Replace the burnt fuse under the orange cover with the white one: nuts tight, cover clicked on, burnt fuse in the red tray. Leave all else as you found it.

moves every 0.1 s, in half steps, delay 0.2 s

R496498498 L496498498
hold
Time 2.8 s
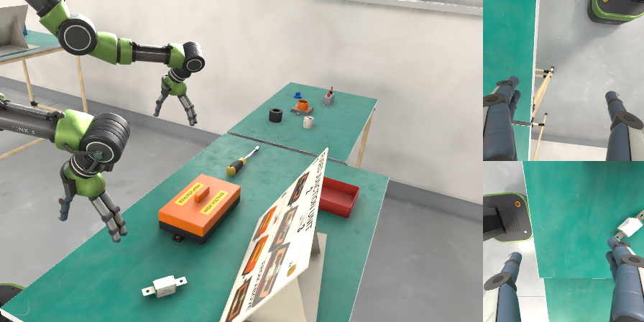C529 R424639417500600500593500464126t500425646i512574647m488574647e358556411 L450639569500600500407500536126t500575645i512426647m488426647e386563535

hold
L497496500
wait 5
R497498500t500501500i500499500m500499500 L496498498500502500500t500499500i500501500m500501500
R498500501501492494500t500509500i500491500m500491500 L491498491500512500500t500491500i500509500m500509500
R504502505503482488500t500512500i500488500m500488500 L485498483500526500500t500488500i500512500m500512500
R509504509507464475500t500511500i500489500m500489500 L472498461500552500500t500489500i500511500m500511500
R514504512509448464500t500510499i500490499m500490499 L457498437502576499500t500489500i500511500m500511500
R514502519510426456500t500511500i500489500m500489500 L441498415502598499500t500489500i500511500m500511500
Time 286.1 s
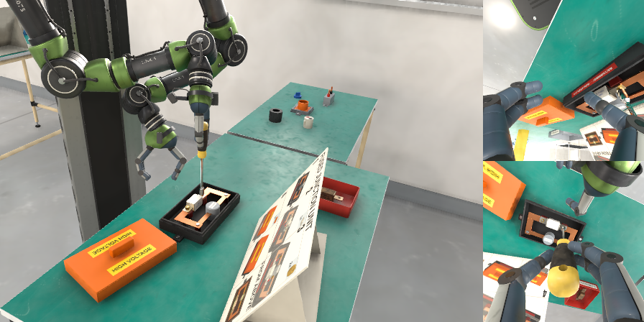C529 R479617483502600500501500600022t500479645i512515646m488520645e395578488 L450652488502591459600500506059t500539637i512462638m488463638e494573562

R497486500500490500500
R497484500500472500500
R499484498500448500500
R497492500500442500500
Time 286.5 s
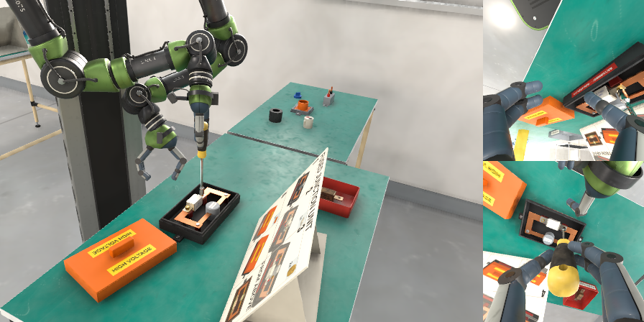C529 R479616483502600500497500600022t500479645i512515646m488520645e394578488 L450652488502591459600500506059t500539637i512462638m488463638e494573562

hold
R497498500499480498500
hold
hold
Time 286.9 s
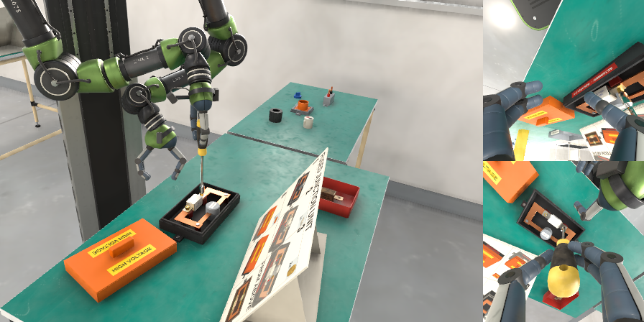C529 R479615483501600501471500596022t500479645i512515646m488520645e391579487 L450652488502591459600500506059t500539637i512462638m488463638e494573562

hold
hold
R496500501501500502500
R496506501
R496512501501496502500
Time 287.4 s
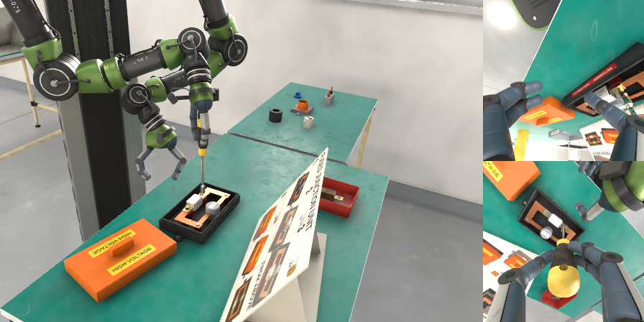C529 R480615483502600500469500595022t500479645i512515646m488520645e390579487 L450652488502591459600500506059t500539637i512462638m488463638e494573562

R497512500500478500500
R497506500500456500500
R497506500500440500500
R497506500500432500500
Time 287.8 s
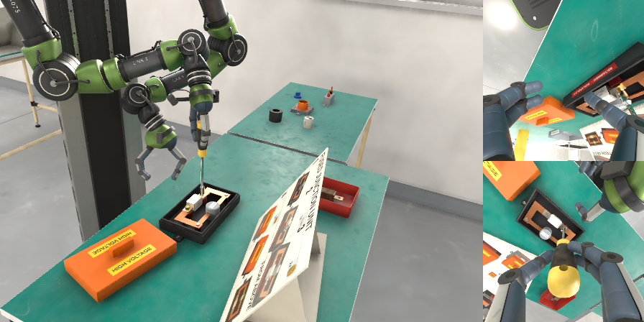C529 R480616483501600501466500594021t500479645i512515646m488520645e390579487 L450652488502591459600500506059t500539637i512462638m488463638e494573562

R498506497500430500500
R498504497500430500500
R499504498500430500500
R499504498499432498500
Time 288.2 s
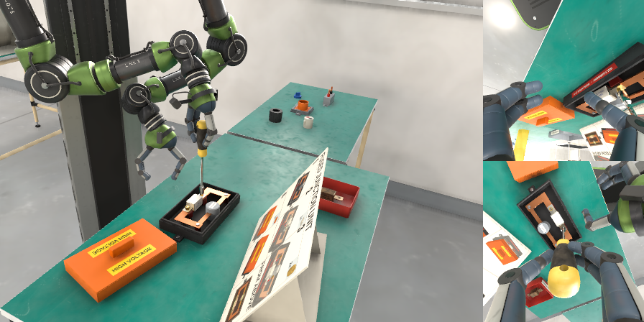C529 R480616483500600501436499577021t500479645i512515646m488520645e385581486 L450652488502591459600500506059t500539637i512462638m488463638e494573562

R499504498500452497500
R497504500
R497504500500490500500
R498500501500496500500
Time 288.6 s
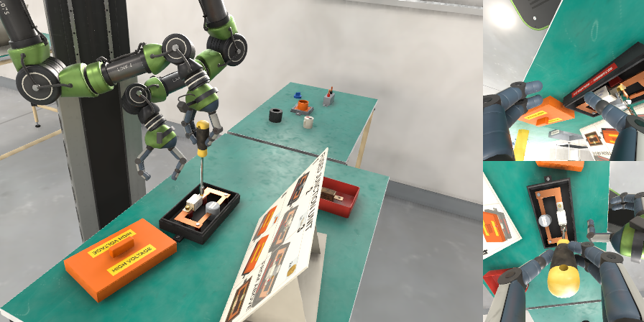C529 R480616482500600501412500548022t500479645i512515646m488520645e381582484 L450652488502591459600500506059t500539637i512462638m488463638e494573562

hold
hold
R496498501500538500500
R494498502500578500500
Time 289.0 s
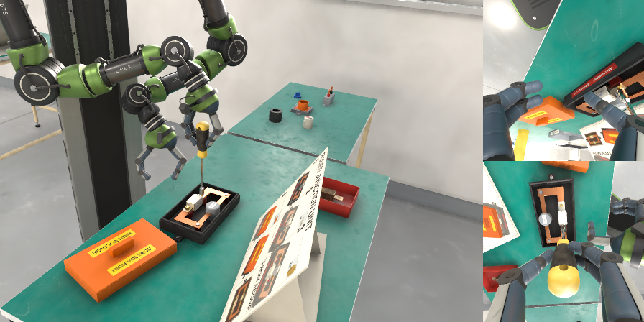C529 R480617482500600501410499544022t500479645i512515646m488520645e381582484 L450652488502591459600500506059t500539637i512462638m488463638e494573562

R495498504499608498500
R495498504499612498500
R498498501499584498500
R498498501
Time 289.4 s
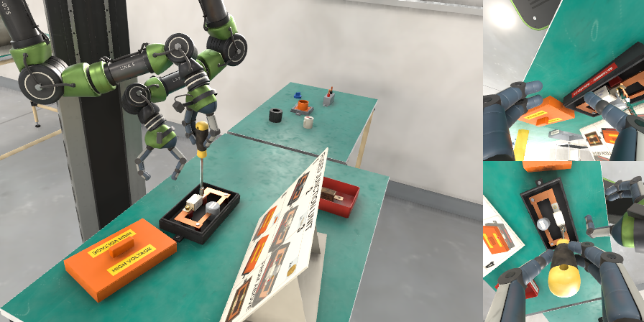C529 R479617482500600502429499571022t500479645i512515646m488520645e384581485 L450652488502591459600500506059t500539637i512462638m488463638e494573562

hold
hold
hold
R497498500500504500500
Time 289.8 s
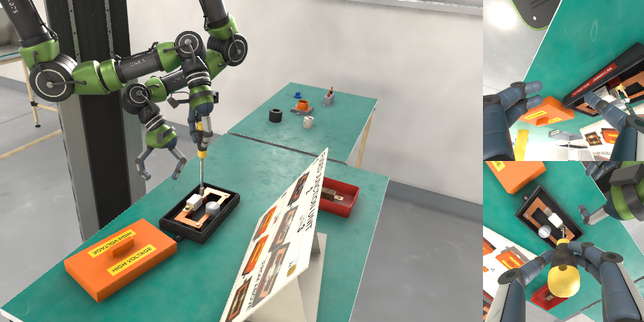C529 R480617483501600501459500591022t500479645i512515646m488520645e388580486 L450652488502591459600500506059t500539637i512462638m488463638e494573562

hold
hold
hold
R498498501500522500500
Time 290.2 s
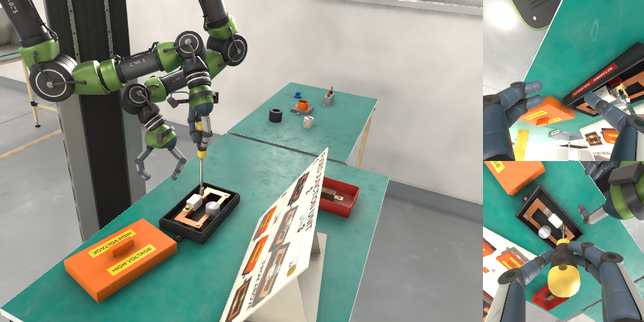C529 R480617483501600501459499591022t500479645i512515646m488520645e388580487 L450652488502591459600500506059t500539637i512462638m488463638e494573562

R497498502500540500500
R497498502499538498500
hold
R497498500
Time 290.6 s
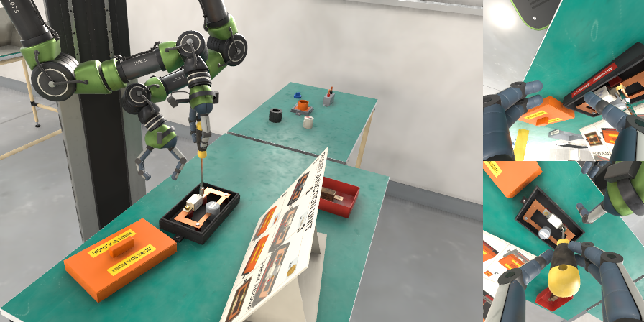C529 R480617483501600501467499595022t500479645i512515646m488520645e390579487 L450652488502591459600500506059t500539637i512462638m488463638e494573562

R497498500500506500500
hold
R497498500
hold
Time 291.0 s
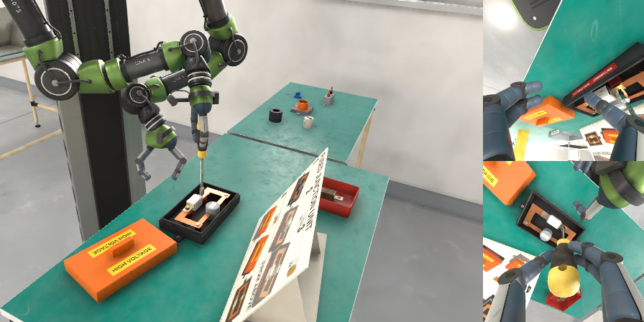C529 R480617483501600501476500597022t500479645i512515646m488520645e391579487 L450652488502591459600500506059t500539637i512462638m488463638e494573562

R497498500500498500500 Lt500491493i500508493m500508493
R497496500500492500500 Lt500497499i500501500m500501500
R497492500500488500500 Lt500496499i500502499m500502499
R497488500 Lt500498496i500503496m500503496
R497484500 Li500503494m500503494
